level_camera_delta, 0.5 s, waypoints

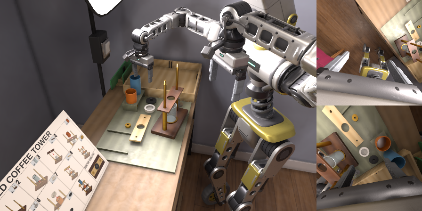R -82 654 1106, 1 100 0, -79 1 62, 84. L 190 417 645, 0 100 0, -37 0 93, 110. Base. Camera 1664, 0 60 80, 100 1 0

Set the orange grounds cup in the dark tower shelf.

R433565514500510502500 L500500500 B500500500
